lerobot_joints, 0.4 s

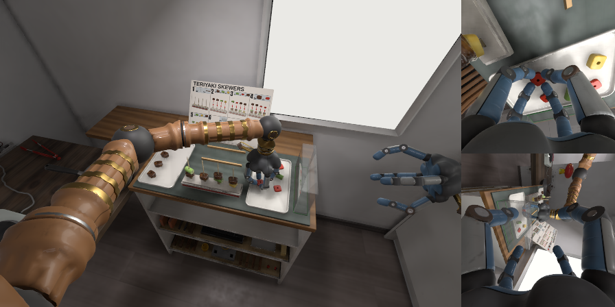R joints 87 50 -67 99 122 -95 -22, 562 -392 260, 12 94 -33, 73 14 67, 112, tips 0 -66 179, 66 0 179, 0 66 178, -66 0 178. L joints 17 75 -93 87 75 -86 -92, 683 -50 44, 0 0 -100, 96 29 0, 25, tips 0 22 178, 22 0 179, 0 -23 178, -23 0 178. Torso joints 351. Base. Head 7 45. Camera 118 6 758, 70 9 -71, 12 -99 0
{"right_j1.pos": 86.9, "right_j2.pos": 50.5, "right_j3.pos": -67.3, "right_j4.pos": 99.4, "right_j5.pos": 122.0, "right_j6.pos": -94.8, "right_j7.pos": -22.1, "right_grip.pos": 57, "right_thumb_x.pos": 0.0, "right_thumb_y.pos": -65.5, "right_thumb_z.pos": 178.6, "right_index_x.pos": 65.8, "right_index_y.pos": 0.0, "right_index_z.pos": 178.7, "right_middle_x.pos": 0.0, "right_middle_y.pos": 65.8, "right_middle_z.pos": 178.4, "right_ring_x.pos": -65.8, "right_ring_y.pos": 0.0, "right_ring_z.pos": 178.4, "left_j1.pos": 16.8, "left_j2.pos": 74.9, "left_j3.pos": -93.4, "left_j4.pos": 86.6, "left_j5.pos": 74.9, "left_j6.pos": -85.8, "left_j7.pos": -92.5, "left_grip.pos": 13, "left_thumb_x.pos": 0.0, "left_thumb_y.pos": 22.0, "left_thumb_z.pos": 178.2, "left_index_x.pos": 22.2, "left_index_y.pos": 0.4, "left_index_z.pos": 178.5, "left_middle_x.pos": 0.2, "left_middle_y.pos": -23.0, "left_middle_z.pos": 178.4, "left_ring_x.pos": -22.6, "left_ring_y.pos": 0.1, "left_ring_z.pos": 178.3, "t1.pos": 351.0, "forward.pos": 0.0, "left.pos": 0.0, "turn_left.pos": 0.0, "pan.pos": 7.0, "tilt.pos": 44.6}

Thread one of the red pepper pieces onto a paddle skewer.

{"right_j1.pos": 87.0, "right_j2.pos": 50.4, "right_j3.pos": -67.4, "right_j4.pos": 99.5, "right_j5.pos": 122.0, "right_j6.pos": -94.8, "right_j7.pos": -22.1, "right_grip.pos": 57, "right_thumb_x.pos": 0.0, "right_thumb_y.pos": -65.2, "right_thumb_z.pos": 178.6, "right_index_x.pos": 66.1, "right_index_y.pos": 0.0, "right_index_z.pos": 178.4, "right_middle_x.pos": 0.0, "right_middle_y.pos": 66.1, "right_middle_z.pos": 178.4, "right_ring_x.pos": -66.1, "right_ring_y.pos": 0.0, "right_ring_z.pos": 178.4, "left_j1.pos": 17.8, "left_j2.pos": 80.1, "left_j3.pos": -89.3, "left_j4.pos": 90.2, "left_j5.pos": 79.9, "left_j6.pos": -90.8, "left_j7.pos": -90.4, "left_grip.pos": 5, "left_thumb_x.pos": 0.0, "left_thumb_y.pos": 19.1, "left_thumb_z.pos": 176.9, "left_index_x.pos": 17.0, "left_index_y.pos": 0.2, "left_index_z.pos": 176.2, "left_middle_x.pos": 0.3, "left_middle_y.pos": -17.6, "left_middle_z.pos": 176.1, "left_ring_x.pos": -17.9, "left_ring_y.pos": -0.2, "left_ring_z.pos": 176.1, "t1.pos": 351.7, "forward.pos": 0.0, "left.pos": 0.0, "turn_left.pos": 0.0, "pan.pos": 7.0, "tilt.pos": 44.7}
